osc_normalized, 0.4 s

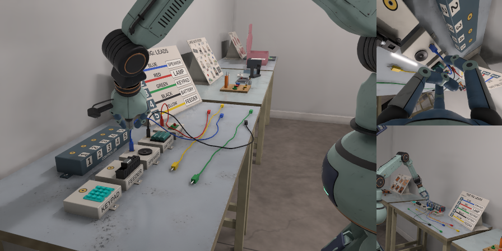R 572 43 107, 27 -49 -83, 35 -75 56, 28, tips 0 28 102, 16 10 147, -16 10 147. Base. Camera 191 722 378, 29 -90 -33, -95 -31 0

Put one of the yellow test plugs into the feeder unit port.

[-0.163, -0.014, 0.195, 0.611, 0.150, -0.160, 0.62, 0.000, 0.000, 0.000, 0.000, 0.000, 0.000, 0.000, 0.000, 0.000, 0.000, 0.000, 0.000]
